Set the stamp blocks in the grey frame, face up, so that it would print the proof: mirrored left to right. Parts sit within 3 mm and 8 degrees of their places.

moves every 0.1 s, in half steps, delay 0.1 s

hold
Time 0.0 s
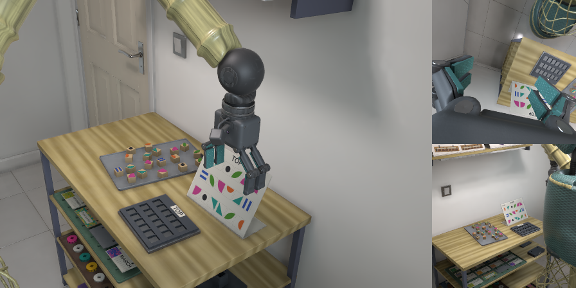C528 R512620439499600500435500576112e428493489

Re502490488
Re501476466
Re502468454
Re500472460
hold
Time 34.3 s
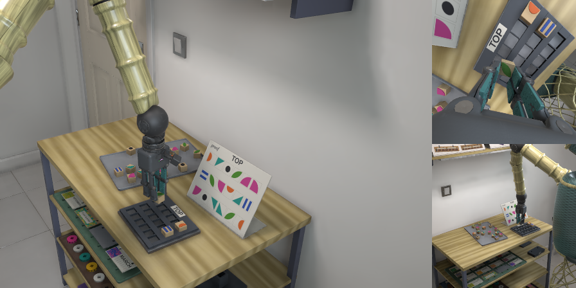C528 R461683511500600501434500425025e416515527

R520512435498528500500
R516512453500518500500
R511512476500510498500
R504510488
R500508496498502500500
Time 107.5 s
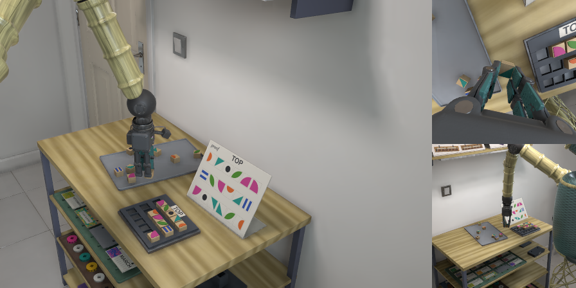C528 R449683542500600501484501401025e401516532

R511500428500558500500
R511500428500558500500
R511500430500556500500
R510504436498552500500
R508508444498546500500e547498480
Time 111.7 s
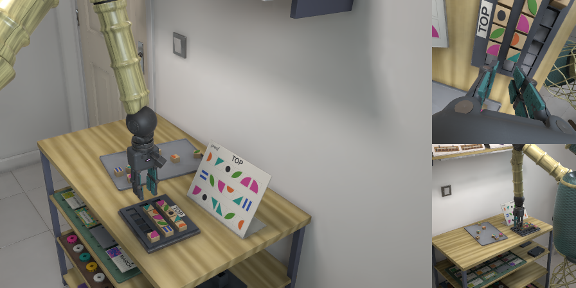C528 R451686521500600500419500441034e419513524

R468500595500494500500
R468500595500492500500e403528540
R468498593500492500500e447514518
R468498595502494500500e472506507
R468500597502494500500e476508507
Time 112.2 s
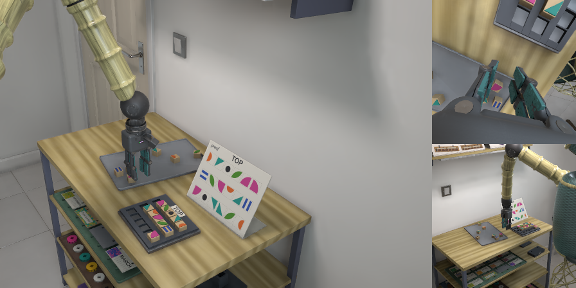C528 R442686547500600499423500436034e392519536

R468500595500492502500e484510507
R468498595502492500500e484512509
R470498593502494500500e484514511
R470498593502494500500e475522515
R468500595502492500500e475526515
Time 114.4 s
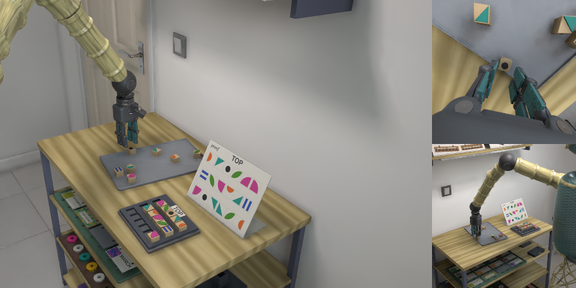C528 R423691605500600500434500425034e378538546

R500526502
R500526500
R502520498e512512504
R502512500
R500506500
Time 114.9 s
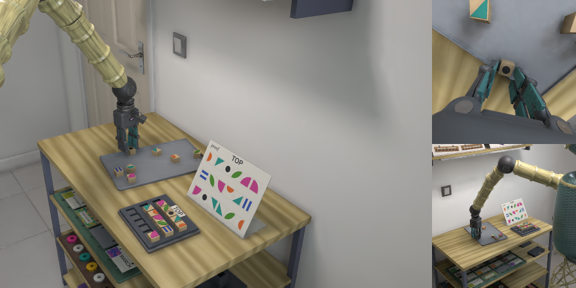C528 R423697606500600500434500425034e379542548

hold
R498500500500500500481
hold
hold
hold
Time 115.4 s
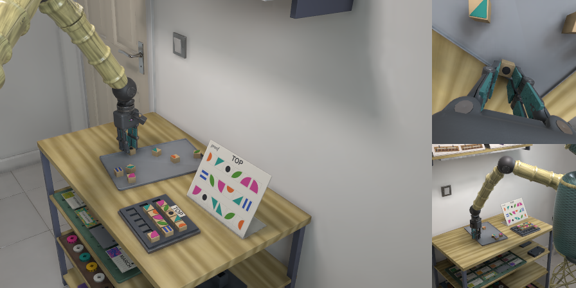C528 R423697606500600500434500425025e379543548

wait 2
R500490500
R500478500
R500464498
R500456492
R505454478e501458482
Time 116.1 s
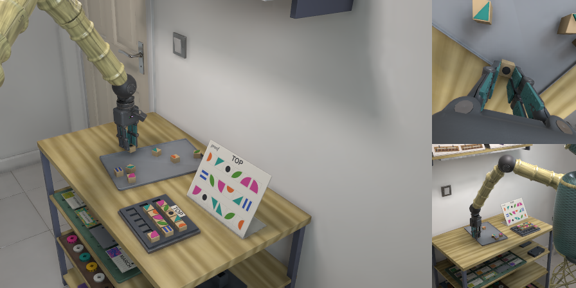C528 R423693606500600500434500425025e378540547

R513456461500502500500e509450478
R520468435500504502500e519448475
R525482415498506502500e529452475
R528492403498506500500e539454475
R528498401498506500500e545458474
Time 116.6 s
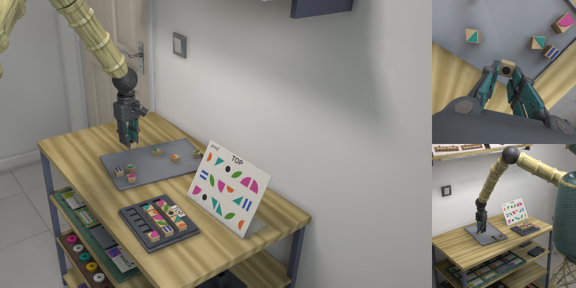C528 R427683592500600501432500427025e382526541

R528502399500506500500e551462472
R530500401500506500500e557466470
R530500401498506500500e561468470
R530498399498506500500e567468465
R530500399498506500500e571472463
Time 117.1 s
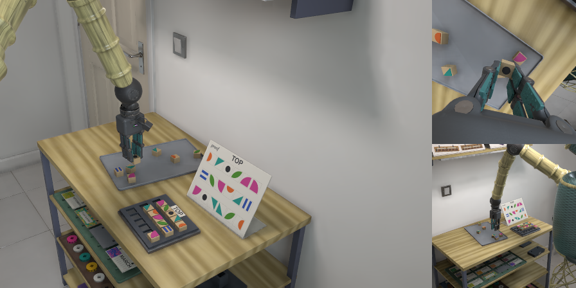C528 R435683565500600501428500431025e397515532

R530500399498506500500e575474459
R528500401498506500500e575478459
R528500399500506500500e570482457
R530500401500506500500e574484453
R530500399498506498500e584486445
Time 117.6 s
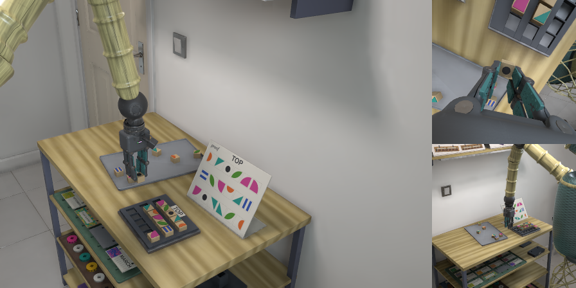C528 R443683537500600501424500435025e419508520

R530500399498508498500e588488437
R528500399498508500500
R528500401498506500500
R528500405500504500500
R525504411500506500500
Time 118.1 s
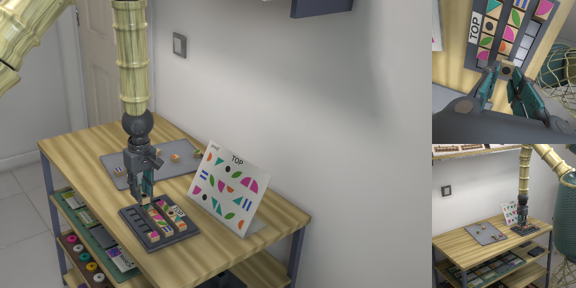C528 R451683509500600500420500440025e444505502

R521508423
R518512443498504498500
R510512460
R505512478
R504510490
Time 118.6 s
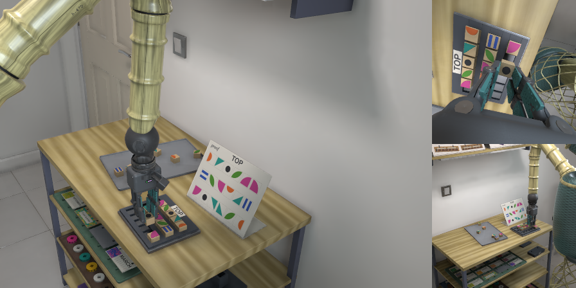C528 R457686490500600500418500443025e462508484

R502508498
R500506500
R498502500
hold
hold
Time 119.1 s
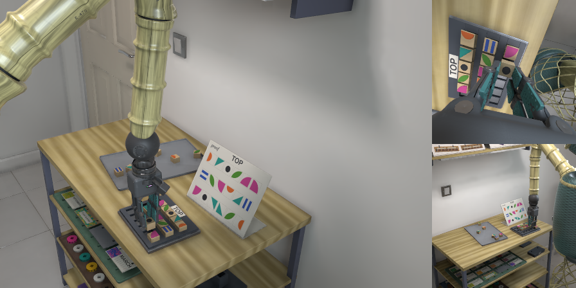C528 R457688489500600500418500443025e465510483

hold
hold
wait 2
R498506500e512508494
R496514500e520518491
R498520500e524522491
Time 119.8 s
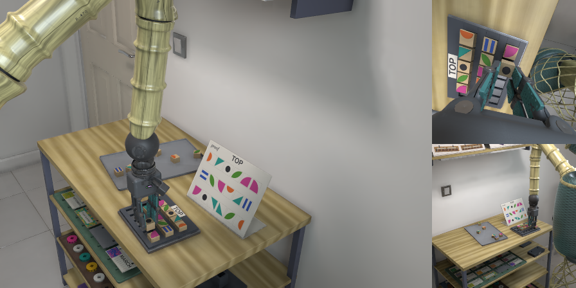C528 R457689489500600500418500443025e465511483

R500520502e524522491
R498516500
R498516498
R498516500
R500512500
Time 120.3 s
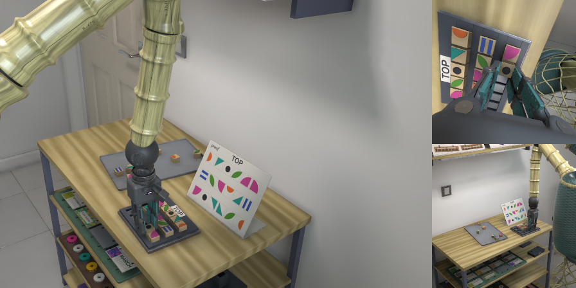C528 R457694489500600500418500443025e471516481

R500506500
hold
hold
R498502500500500502510
R498500500500500502505
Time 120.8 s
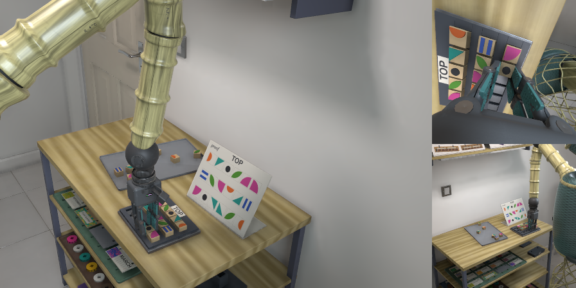C528 R457695489500600500418500443025e472518481

hold
R500496500
R500490500
R498482502
R498472506500498498500
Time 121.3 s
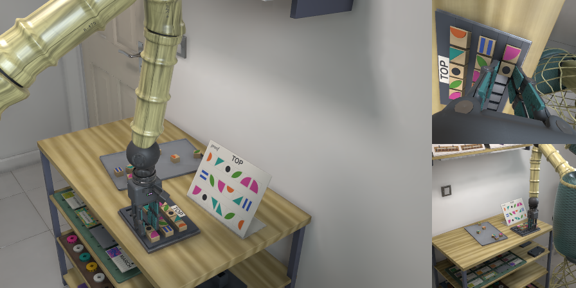C528 R457694489499600500418500443030e472517481

R498464512500494498500
R495466532500484500500
R494472556500472500504
R493484578500460500500
R492494594500452500500
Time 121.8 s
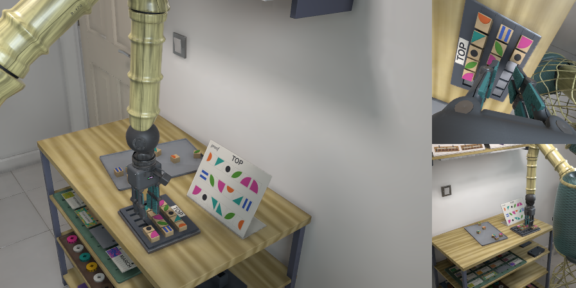C528 R456686498500600500428500430034e459508489

R492498602500450500500
R492500602500448500500
R492500602500448500500
R492498602500448500500e419516569
R490498604500448500500e416518565
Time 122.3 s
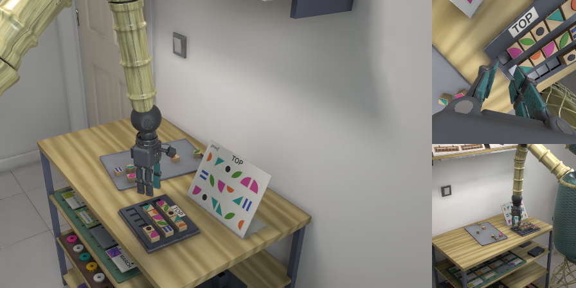C528 R454685526500600499470499405034e435509513

R490498604502448500500e428522555
R492500602502448500500e434524549
R494500600502448500500e440526542
R494500600502450500500e440530542
R492498602502448498500e451530536
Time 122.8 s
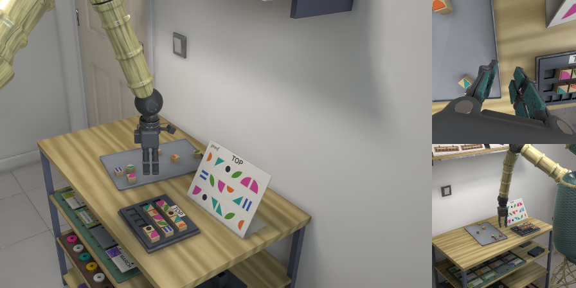C528 R452686554499600500519500402034e414516529

R492498602500448498500e459532532
R492500602500450500500e461536531
R492500600502450500500e473536527
R492500598502450500500e489534522
R493504588502456500500e493536520
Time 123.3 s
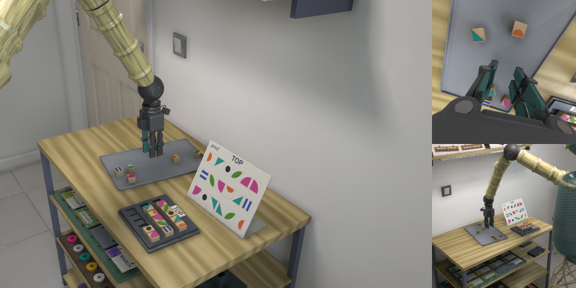C528 R450685583500600499564500423034e401526538

R495508578502460500500e483540523
R496512558502470500500
R496512540502480500500
R499512522502488500500
R500510510
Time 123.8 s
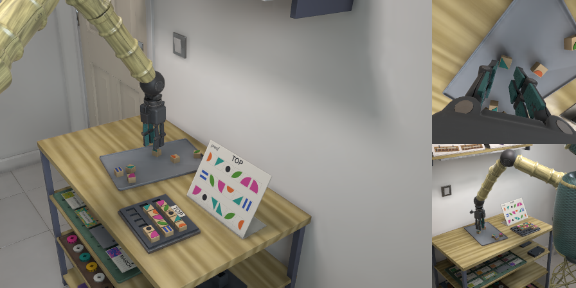C528 R448688600499600500584500445034e398536544

R500508504
R498506500500500498500
hold
R500502500500500500500
hold
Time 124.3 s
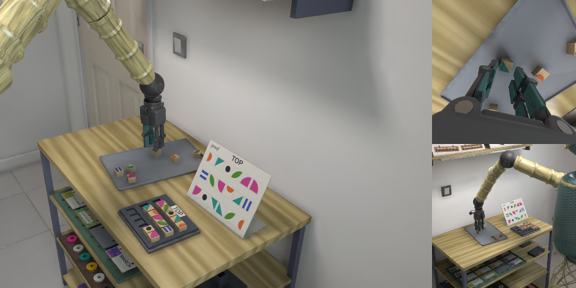C528 R448690600500600500584500446034e398538545

R500500500
hold
R498504498500498500500
R498514496
R500520496
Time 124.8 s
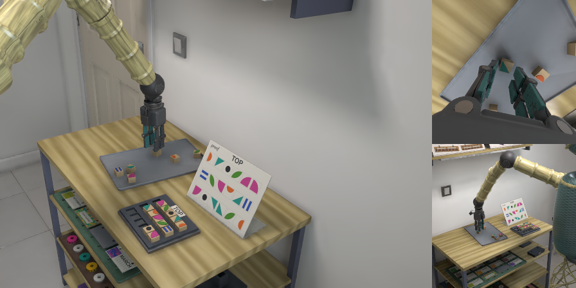C528 R448691600500600500585500447034e399538545

R500520496
R500518498
R498518498
R498516500
R500510500
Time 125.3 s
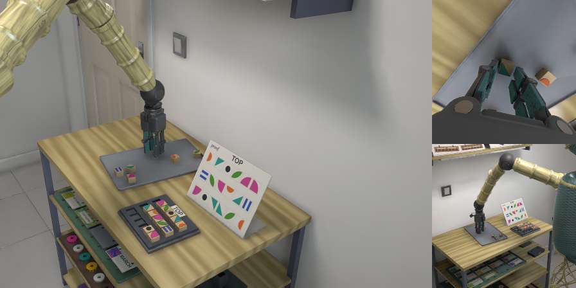C528 R448697600500600500585500447034e400542546

hold
hold
R500498500500500500481
R500500500
hold
hold
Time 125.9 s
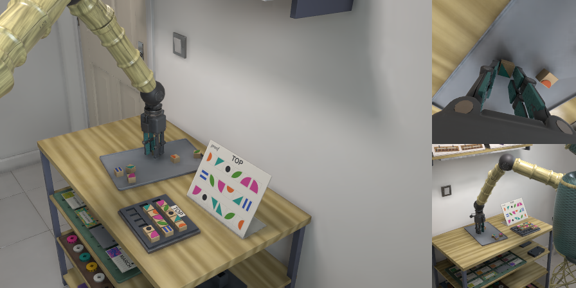C528 R449697600500600500585500447025e400543546

hold
hold
R498490500
R498478500
R500464498
R500456492500502500500e497464486
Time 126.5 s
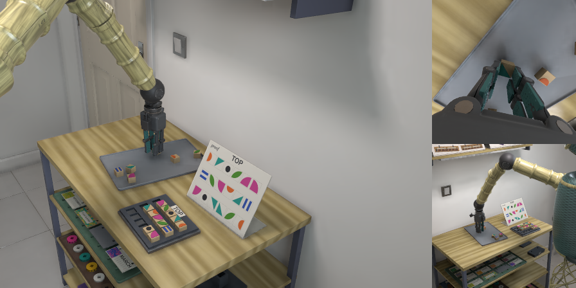C528 R448694600500600500585500447025e399541546

R501454476500512500500
R502458456500524500500
R501470430500538500500
R502482406500550500500
R504492394498556502500e503458478
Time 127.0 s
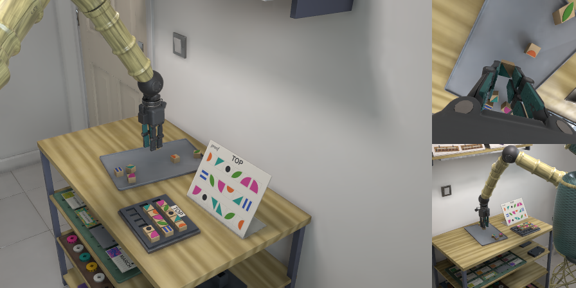C528 R449684587500600501570500429025e397529541

R506498390498560502500e511464478
R506500390498560500500e513468477
R504500390498560500500e519470477
R504500388500560500500e527470475
R504502388500560500500e535472473
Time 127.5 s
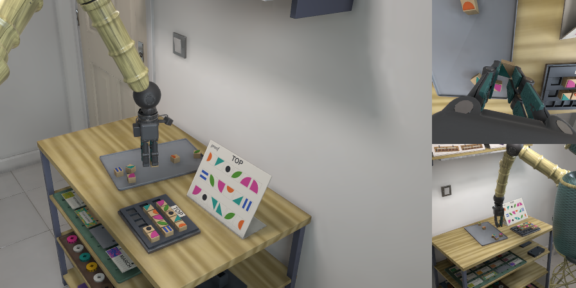C528 R450683557500600501521500402025e401519534

R506500388498560502500e547472468
R506500388498560502500
R504500388498560500500
R504500392498558500500
R505500408500548500500
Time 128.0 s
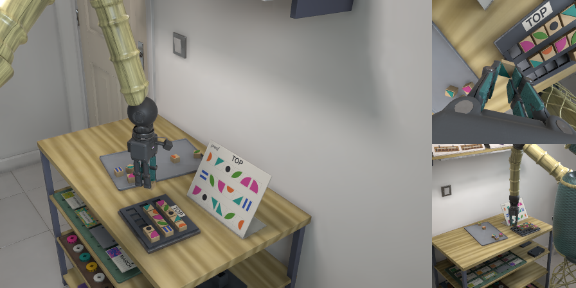C528 R451683526500600500464500407025e417511523

R505500426500540500500
R504502436498536500500
R500502440498532500500
R500504448500528500500e620500391
R504504450500524502500e608508394
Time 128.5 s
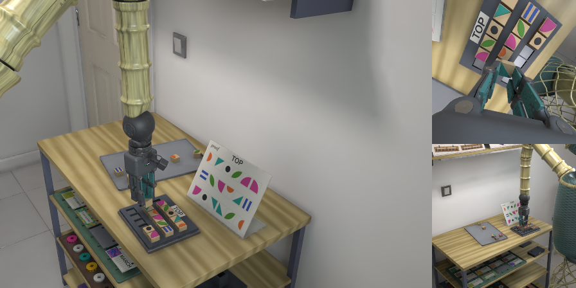C528 R452684507500600500433500426025e444506502

R504506454500524502500e587514409
R498508460500524500500e579520413
R497510464500520498500e569526421
R499510474500512498500e548522448
R501510486500506500500e527518475
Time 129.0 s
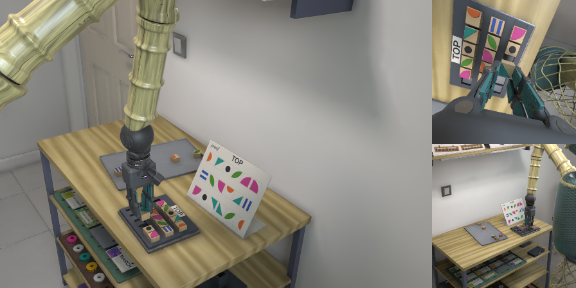C528 R453686495500600500419500441025e470510476

R500508498e514512491
R498506500e508508498
Re504504500
hold
hold
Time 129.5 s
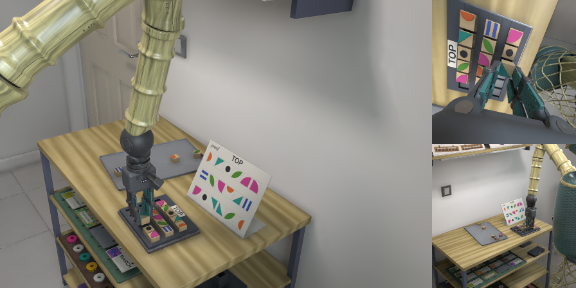C528 R453688494500600500418500442025e474514472

hold
R500506502500502500500
R500514504
R500518504
R500518502
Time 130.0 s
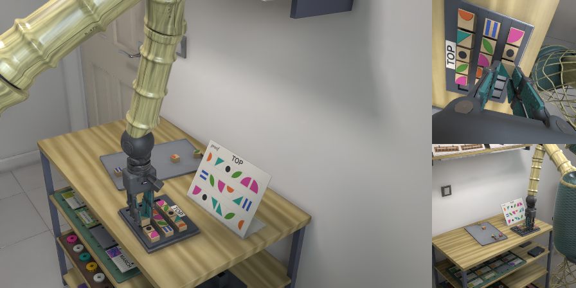C528 R453690495500600500418500443025e476516472

R498518500
R498516498
R498514500
R500512500
R500506500
